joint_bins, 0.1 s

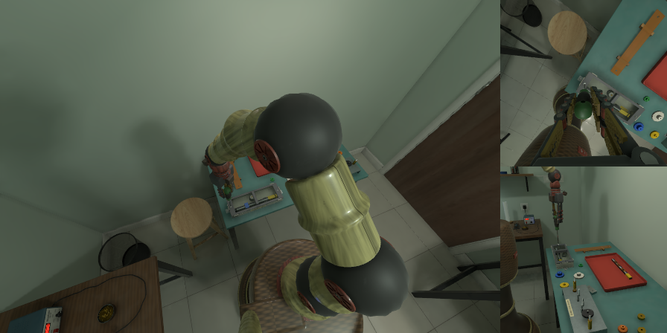R joints -30 4 36 104 1 35 160, 437 236 970, -1 1 -100, 75 -66 -1, 31. Torso joints 266. Base. Camera 47 184 1745, 55 -8 -83, -15 -99 0

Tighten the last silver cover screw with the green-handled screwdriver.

127 128 128 128 127 128 86 3 128 128 128 128
